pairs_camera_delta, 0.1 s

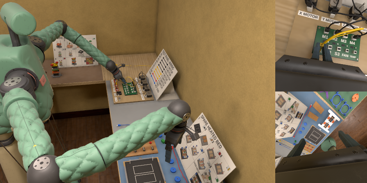R 152 246 1084, -2 83 56, -49 49 -72, 110. L -110 -85 2250, 55 62 55, 18 56 -81, 11. Base. Camera 1246, 2 -83 -56

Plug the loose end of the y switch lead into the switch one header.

R: position x=+0 y=+1 z=+0 | L: position x=-1 y=+3 z=+6 rotation rx=+0.0 ry=-0.2 rz=+0.2 grip=-11 | base forward=+0 left=+0 turn_left=+0.0
